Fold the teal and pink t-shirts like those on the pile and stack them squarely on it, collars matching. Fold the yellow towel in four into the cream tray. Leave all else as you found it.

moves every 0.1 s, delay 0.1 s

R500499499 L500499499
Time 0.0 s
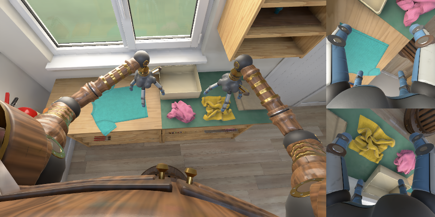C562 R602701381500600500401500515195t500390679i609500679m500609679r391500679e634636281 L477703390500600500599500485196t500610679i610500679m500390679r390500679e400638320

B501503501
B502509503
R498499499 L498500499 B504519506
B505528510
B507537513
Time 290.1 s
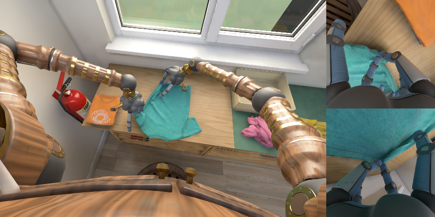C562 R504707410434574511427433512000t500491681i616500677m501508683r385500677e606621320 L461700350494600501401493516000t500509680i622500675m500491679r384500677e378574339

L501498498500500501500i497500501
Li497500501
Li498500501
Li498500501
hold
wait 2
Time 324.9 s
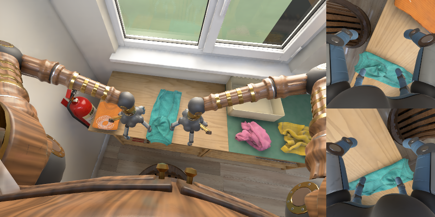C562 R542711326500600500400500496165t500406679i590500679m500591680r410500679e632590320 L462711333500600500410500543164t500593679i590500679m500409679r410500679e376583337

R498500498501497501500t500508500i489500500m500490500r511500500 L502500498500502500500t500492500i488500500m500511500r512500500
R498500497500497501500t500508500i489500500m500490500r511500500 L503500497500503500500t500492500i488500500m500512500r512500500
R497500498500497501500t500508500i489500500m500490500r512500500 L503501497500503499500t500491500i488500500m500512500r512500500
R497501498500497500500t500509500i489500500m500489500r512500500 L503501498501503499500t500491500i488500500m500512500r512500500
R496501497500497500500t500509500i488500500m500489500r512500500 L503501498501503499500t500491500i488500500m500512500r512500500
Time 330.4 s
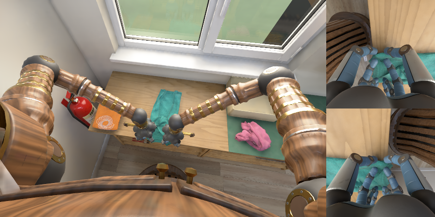C562 R517733317495600501419496441034t500473679i526500679m500527679r474500679e605604330 L479733323505600499442504581034t500527679i526500679m500473679r474500678e393602341

hold
R500500499t500503500i497500500m500497500r502500501 L501501499t500497500i497500500m500503500r502500501
R500501500t500505500i495500500m500494500r504500501 Lt500495500i495500500m500505500r504500501
R500501500t500505500i495500500r504500500 L502501499t500495500i495500500m500505500
R500501499t500505500i494500500m500494500r505500500 Lt500495500i494500500m500505500r505500500
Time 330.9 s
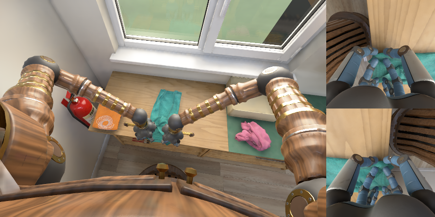C562 R516733317495600501419497441027t500477679i523500679m500523679r476500679e605604330 L479733324506600500442504581027t500523679i523500679m500476679r477500679e393602342

Rt500505500i494500500m500494499r505500500 L501501498t500495500i494500500m500506500r505500500
R500501499t500505500i494500500m500493499 L502501498t500495500i494500500m500506500
R500501499t500505500i494500499m500493499r505500500 Lt500494499i494500499m500506499r505500500
R500501498t500506500i493500499m500494500r499500500 Lt500494499i494500499m500507499r504499500
R500501498t500506499i493500499m500494499r499500500 L501501498t500495500i494500499m500506499r500499500
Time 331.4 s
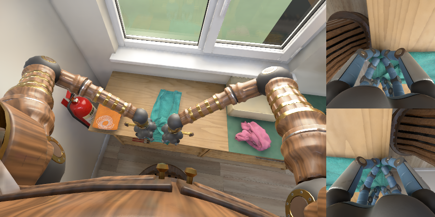C562 R516733318495600501419497441012t500485680i516500680m500516680r482499679e604604330 L480733324506600500442504581012t500515679i515500679m500484680r483501679e393603342

R499502499t500507499i493500499m500493499 L502502498t500495500i494500499m500507499r499499500
Rt500507499i497500499m500497499 Lt500494500i493500499m500508499
R499502500t500512493i483501490m500483490r514501493 L502502499t500493499i492499499m500502499
Rt500522486i468501480m500469480r528501484 Lt500492499i497498498
Rt500528480i458500469m501460470r536500475 Lt500491500
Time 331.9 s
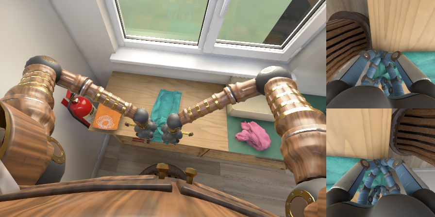C562 R515733318495600501419497441005t500488680i514500680m498513679r484500677e603604331 L480733324505600499442504581005t500510681i512501681m499485681r482500679e394603343

Lt500489497i488499494m501511495r507500497
Lt500484488i472500485m500527485r522501488
Ri460500470 Lt500475480i459500473m500540473r534502477
Lt500471477i455500468m501543468r537502473
Lt500471478r536501474
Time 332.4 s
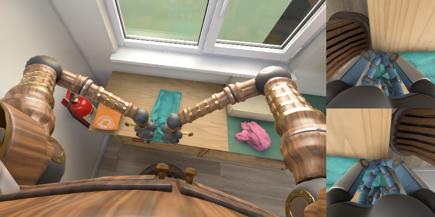C562 R515733318495600501419497441004t500489680i513500680m498512679r484500677e603604331 L480733324505600499442504581000t500508681i511502681m498489680r485500678e394603343

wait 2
R501497499500500501500 L500498499t500470479
R501492498 L500493498
R501485496500501501500 L500486496500499499500m502539470
R501479494500502501500 L499480495500499498500i456498467
R501477493500503501500 L498477494500497499500
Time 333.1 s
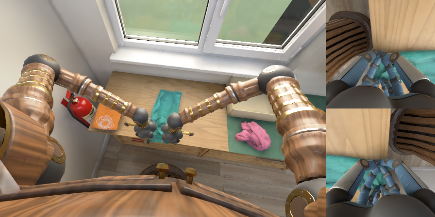C562 R515730317494600501419496442003t500489680i513500680m498512679r484500677e605602330 L480730323506600499441504581000t500508681i511502682m498489680r485500678e392601342

R501478493500504501500 L498478494500496500500
R501484495500504500500e504491502 L499483496500496500500
R501489497 L500489497
R501494498500501500500 L500494497499499500500
hold
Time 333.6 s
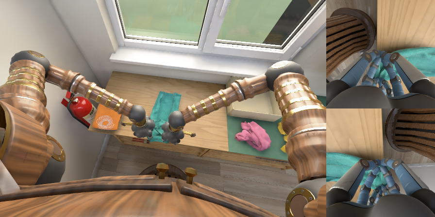C562 R515719315493600501415495447003t500489680i513500680m498512679r484500677e609598331 L479719321507600499437505578000t500508681i510502682m498489680r485500678e388596341

L501500499
hold
hold
hold
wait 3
R501495499499503500500 L500495499499497500500
